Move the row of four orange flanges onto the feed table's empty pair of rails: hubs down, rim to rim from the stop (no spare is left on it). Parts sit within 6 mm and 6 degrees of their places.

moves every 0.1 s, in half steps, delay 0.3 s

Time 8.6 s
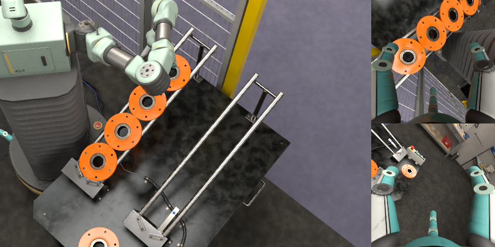C563 R377879407564549441442481421142t500418647i571541647m429541647e275878441 L503910525488598482428479434142t500582647i571459647m429459647e502851467

hold
L498496505
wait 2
Li497502500m503502500
Li483510506m517510506
Li482510505m518510505
Li482510504m518510504
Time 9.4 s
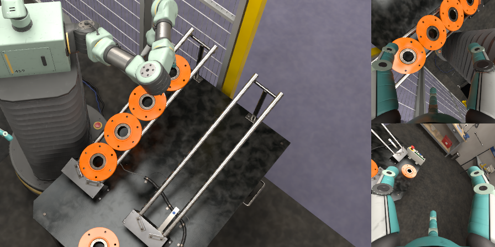C563 R377878407564549441442481421142t500418647i571541647m429541647e275878441 L503910525488598482428479434142t500582647i571459647m429459647e502851467

Li482510502m518510502
Li482510501m518510501
Li482510500m518510500
Li482510498m518510498
Li483510497m517510497
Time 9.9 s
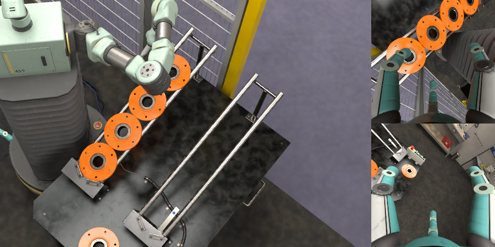C563 R377878407564549441442481421142t500418647i571541647m429541647e275878441 L503910525488598482428479434109t500582647i545474652m455474652e502851467

Lt500501500i485509497m515509497
Lt500503499i487508497m513508497
Lt500503499i488507497m512507497
Li490506497m510506497
L500500504
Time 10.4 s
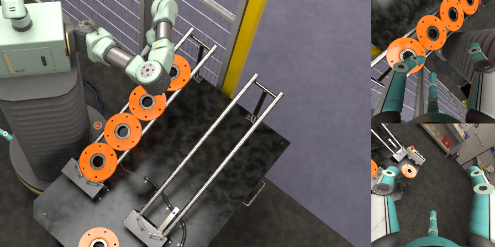C563 R377878407564549441442481421142t500418647i571541647m429541647e275878441 L503910525488598482428479434070t500583647i520488650m480488650e502851467

L516510517500498500500t500501500i497502499m503502499
L537522530499496503500
L562538549498492505500
L582550561498492505500
L591558569498490505500
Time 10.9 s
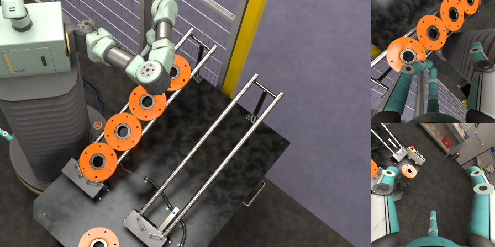C563 R376879406564549441442481421142t500418647i571541647m429541647e275878441 L504911527488598482428479434055t500586646i509495647m491495647e505852470

L594560570498490505500
L588562568498490505500
L585566566498492505500
L570572560500492504500
L556578554499494503500
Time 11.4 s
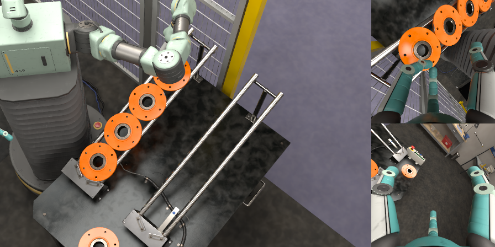C563 R377878407564549441442480421142t500418647i571541647m429541647e275878441 L523923540484597480434474429054t500586646i509495647m492495647e519856487

L537580544498496501500
L523582535496498502500
L508578519493500504500
L496570502490500507500
L483554484487500509500e509526518
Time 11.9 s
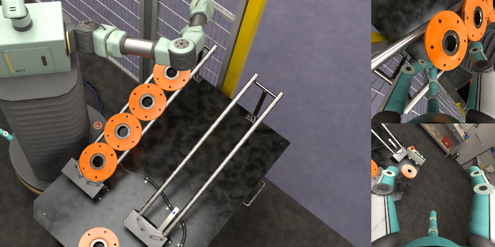C563 R377878407564549441442480421142t500418647i571541647m429541647e275878441 L536940552481596477439470427054t500586646i509495647m492495647e528865503

L475540475488500511500e505520504
L470526469489500508500
L471518470490500507500
L478508480
hold
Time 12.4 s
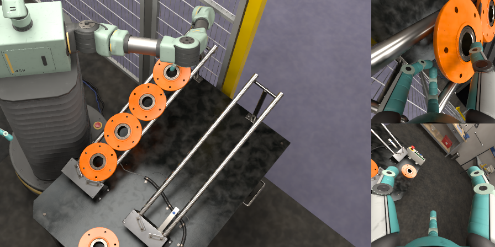C563 R377878407564549441442480421142t500418647i571541647m429541647e275878441 L535954550474592470441460430054t500586646i509495647m492495647e530871507

L496498500498500501500
hold
hold
hold
L498496501
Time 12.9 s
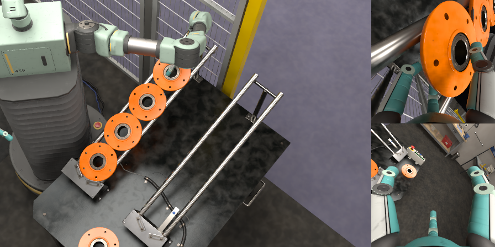C563 R377878407564549441442481421142t500418647i571541647m429541647e275878441 L531956546472590466442456431054t500586646i509495647m492495647e530871507

hold
L497494499
hold
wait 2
Lt500495500
Lt500490503
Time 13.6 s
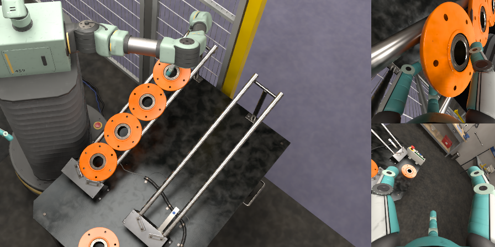C563 R377878407564549441442480421142t500418647i571541647m429541647e275878441 L531955546472590466442456431054t500586646i509495647m492495647e530871507

Lt500470508
Lt500469506
Lt500466502
Lt500466497
Lt500467493
Lt500468491
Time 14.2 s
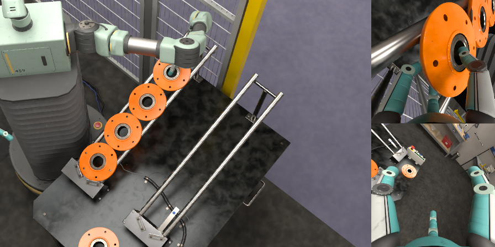C563 R377878407564549441442480421142t500418647i571541647m429541647e275878441 L531956546472590466442456431033t500554653i509495647m492495647e530871506

Lt500469489
Lt500470487i500504499m500504499
Lt500471486i499508498m501507498
Lt500473484i498510497m502509497
Lt500474482i497512496m502511496
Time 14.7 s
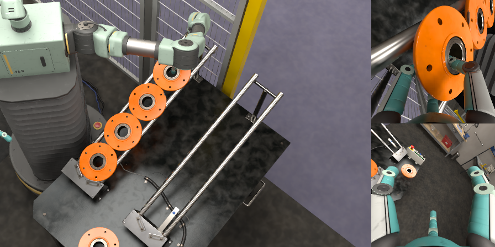C563 R376879406564549441442481421142t500418647i571541647m429541647e275878441 L530955544472590466442456431018t500527648i509492648m491492647e530871505

L504494507t500476480i495513494m503512495
L495496498
L489498492
L482498487t500482487i498499501m501499501
L483498484t500483488i498497502m502497502
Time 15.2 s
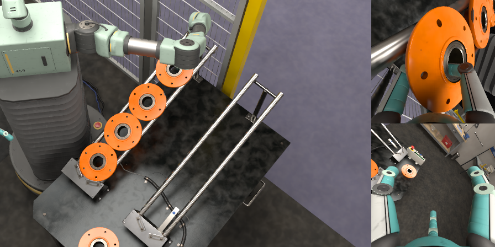C563 R377878407564549441442480421142t500418647i571541647m429541647e275878441 L531957545472590467442456431003t500508637i510495646m491495646e530871506

L485496490t500484489i498498502m504498502
L494492497i497503501m505502501
L498476501i496508498m506507498
L499460503i495513495m506512495
L498438501
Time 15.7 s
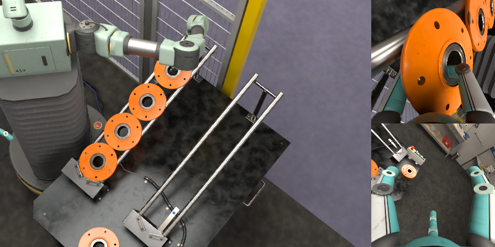C563 R377878407564549441442480421142t500418647i571541647m429541647e275878441 L528958542471589465443455432003t500501634i510490649m491490649e530871504

L496420500
L492402498
L486392494
L487386498
L489404497
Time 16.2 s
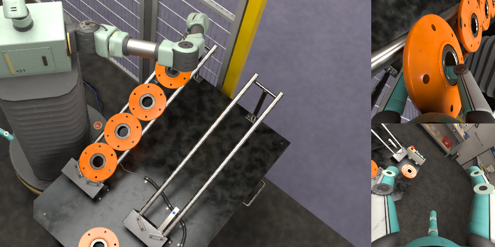C563 R378878407564549441442480421142t500418647i571541647m429541647e275878441 L528950541472590466443456431001t500496631i508492647m494492648e527865499

L496436500
L496466502
hold
Li501506498m497507498
L497484504i502511497m494512498
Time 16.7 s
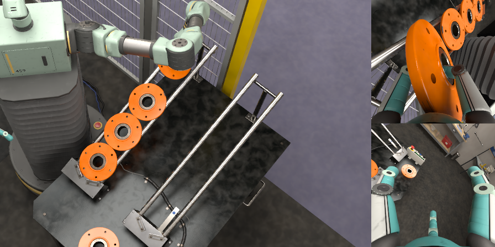C563 R377878407564549441442481421142t500418647i571541647m429541647e275878441 L526933540472590467442457431003t500495629i508491648m494490648e524857496

L497486499i502514496m494512497
L495490478i499516495m497514496
L495496453i498517494m500515495
L493506418i496517495m502516496
L493512393
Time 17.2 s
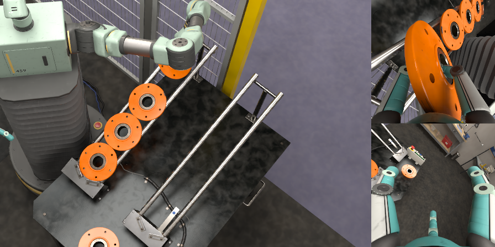C563 R377878407564549441442480421142t500418647i571541647m429541647e275878441 L527933540472590466442456431006t500494629i508490647m491489647e524857496

L491522376
L491522373
L491520376
L492516378
L492516378
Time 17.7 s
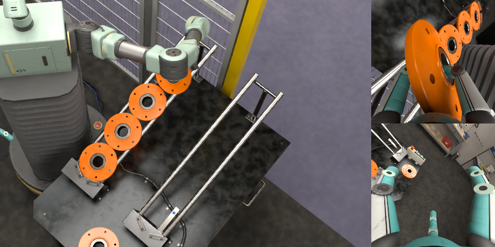C563 R377879406564549441442480421142t500418647i571541647m429541647e275878441 L526939519472590467442457431003t500494629i507492646m491492646e514856479

L492516378
L493516377e441510441
L492516375e441510445
L492516375e444512450
L492516375e450506461
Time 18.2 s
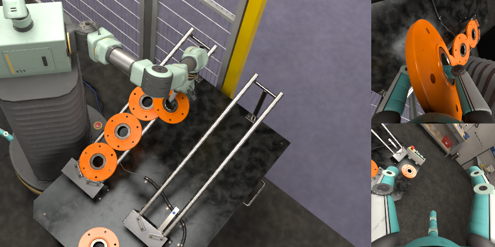C563 R377878407564549441442480421142t500418647i571541647m429541647e275878441 L524947490472590467442457431002t500495629i507492646m491492646e501856463

L493514377e454510465
L493514377e459514470
L493514377e463518472
L492514375e469522476
L492514375e473524478
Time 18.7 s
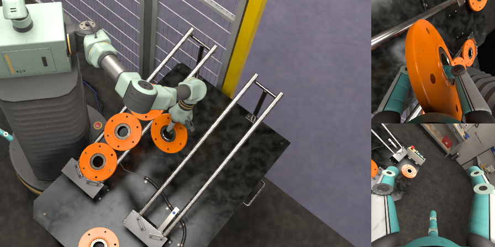C563 R377879406564549441442480421142t500418647i571541647m429541647e275878441 L523954461472590467442457431003t500494629i507492646m491492646e488861453

L494512374e481532481
L493514377e483540482
L493514377e489536488
L494516378
L497522384
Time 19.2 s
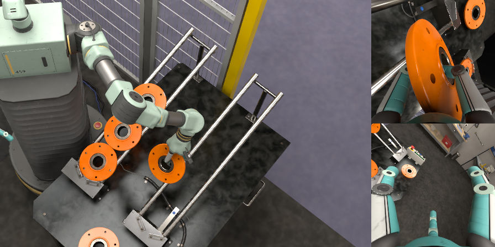C563 R377879406564549441442480421142t500418647i571541647m429541647e275878441 L522962432472590468442457431002t500495629i507492646m491492646e481868447

L505540407e510584497
L510558438e515604503
L516568475e519606510
L519564501
L518546517
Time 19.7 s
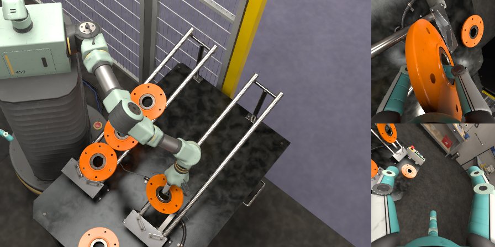C563 R377879406564549441442481421142t500418647i571541647m429541647e275878441 L522972406472590468442457431002t500494629i507493646m491493646e481884445

L515528519
L511518517
L508520516
L509524518e513542516
L508522516
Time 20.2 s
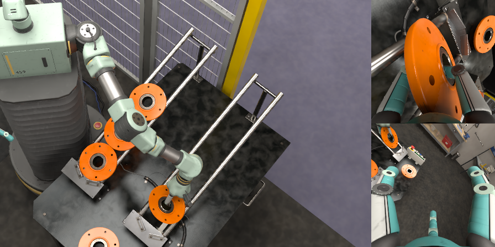C563 R377878407564549441442480421142t500418647i571541647m429541647e275878441 L525987406472590467442456431001t500493628i507496645m491496645e485898448

L504516512500500500500t500494494i505492504m500492503
L502502508t500492492i507487506m503488504
Lt500491490i508485506m504487503
Lt500491489m503493502
Lt500491488i501501500m500502500
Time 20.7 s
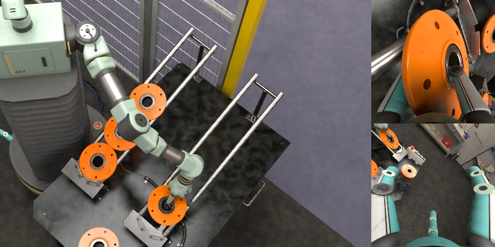C563 R377879406564549441442481421142t500418647i571541647m429541647e275878441 L527994407471590466442456431004t500490627i508495646m491495646e487905451

Lt500509510i498507497m497511498
Lt500517512i493514494m495513497
Lt500514508i494511496m494512497
Lt500518507m497514496
Lt500524506m502514494
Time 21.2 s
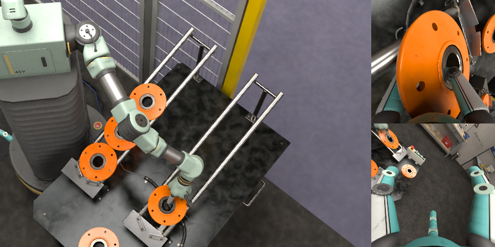C563 R377879406564549441442481421142t500418647i571541647m429541647e275878441 L527995408471590466442455432007t500494633i513490649m492491648e487905451

Lt500525505m509513493
Lt500525504m513508494
Lt500525501m514503495
Lt500525499m514500496
Lt500525497m513500497
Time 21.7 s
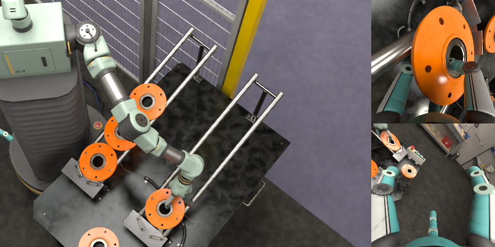C563 R377879406564549441442481421142t500418647i571541647m429541647e275878441 L527995408472590466442456431023t500535648i509496647m486498646e487905451

Lt500525495m504499500
L497508504t500509499m497498501
Lt500500502m494498501
hold
Lt500499502m497499501
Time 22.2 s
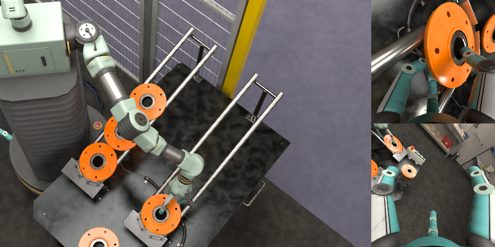C563 R376878407564549441442481421142t500418647i571541647m429541647e275878441 L527993408472590466442456431044t500575645i511498647m498497645e487905451

L500494504t500502501
L508482516503500496500t500504500
L519464528506500494500t500505499
L519434531510500488500t500506499
L509410525508502485500t500506499
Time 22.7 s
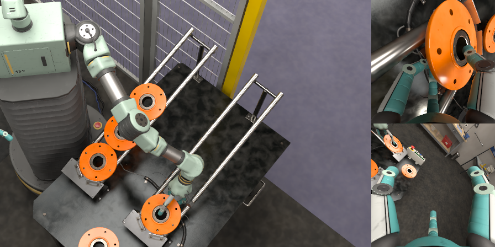C563 R377879407564549441442481421142t500418647i571541647m429541647e275878441 L527994408472590466442456431045t500574648i508499646m492495646e487905451

L487388514502506478500t500505499
L470382516495508473500t500505498
L462388539490508473500t500504499
L462402573492506477500
L469424605494506485500
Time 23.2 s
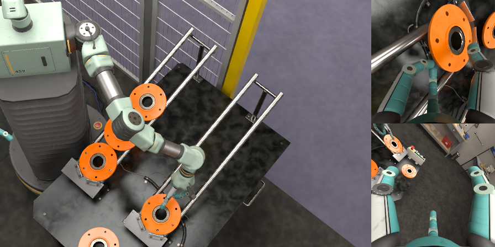C563 R377879407564549441442480421142t500418647i571541647m429541647e275878441 L529978413481594470437465431051t500583647i508499646m492495646e476889443

L473442621497504490500
L478456629
L481460630499502498500
L482462632
L481464635
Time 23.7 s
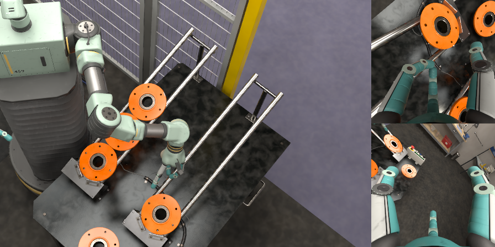C563 R376878407564549441442481421142t500418647i571541647m429541647e275878441 L522959431494594465429471435053t500586646i508499646m492495646e463874440

L481466635502498504500
L482468636503498505500
L484470636504498507500
L485472635505498509500e580504535
L485476635504498512500
